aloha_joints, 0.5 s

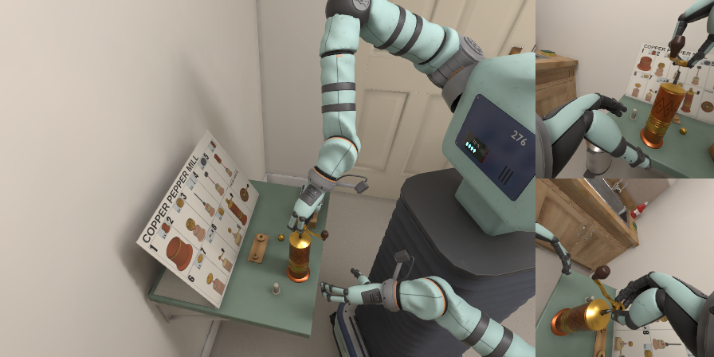R joints 118 35 -128 115 50 -40 112, 446 -41 1073, 9 -11 -99, 83 56 1, 11, tips 13 27 104, 21 50 105, 5 51 105. L joints 4 34 -44 120 7 -45 114, 374 56 962, 23 -79 -57, -96 -28 0, 76, tips 12 5 105, 20 -83 105, 5 -84 105. Torso joints 389. Base. Camera 595 397 1686, -12 -70 -70, -98 20 -3
[0.064, 0.599, -0.765, 2.090, 0.119, -0.787, 1.989, 0.95, 0.012, 0.005, 0.105, 0.020, -0.083, 0.105, 0.005, -0.084, 0.105, 2.062, 0.607, -2.238, 2.006, 0.878, -0.698, 1.963, 0.13, 0.013, 0.027, 0.104, 0.021, 0.050, 0.105, 0.005, 0.051, 0.105, 0.389, 0.000, 0.000, 0.000]

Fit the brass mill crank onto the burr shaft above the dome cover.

[0.063, 0.599, -0.765, 2.090, 0.118, -0.787, 1.989, 0.95, 0.013, 0.006, 0.104, 0.020, -0.083, 0.105, 0.005, -0.084, 0.105, 2.040, 0.609, -2.231, 2.003, 0.858, -0.710, 1.975, 0.00, 0.015, 0.045, 0.097, 0.019, 0.040, 0.102, 0.005, 0.043, 0.101, 0.389, 0.000, 0.000, 0.000]
